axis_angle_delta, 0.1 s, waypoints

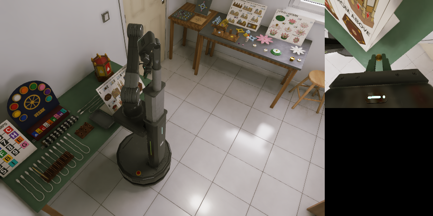R 233 -397 99, 16 20 -97, 79 -61 0, 17. Base. Camera -686 750 1469, 33 -53 -78, -84 -54 1

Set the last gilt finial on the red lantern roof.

position: 0.2 0.0 11.8; rotation: 0.07 0.05 -1.00 2.5; gripper: 0.0
base: 0.0 0.1 0.0
